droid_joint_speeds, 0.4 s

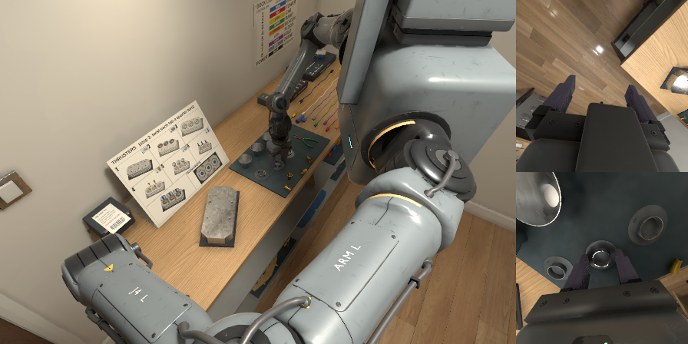R joints 31 71 -89 109 -39 -32 -12, 223 -368 29, 0 0 -100, -82 -57 1, 47. L joints 106 54 -127 98 -65 6 132, 481 374 269, 0 0 -100, 0 -100 0, 94. Torso joints 767. Base. Camera 249 529 951, 5 -67 -74, -100 -7 0

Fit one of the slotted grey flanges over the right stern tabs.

[-0.02, -0.03, -0.01, -0.05, 0.04, 0.01, -0.03, 0.60, 0.00, 0.00, 0.00, 0.00, 0.00, 0.00, 0.00, 0.00, 0.000, 0.000, 0.000, 0.000]
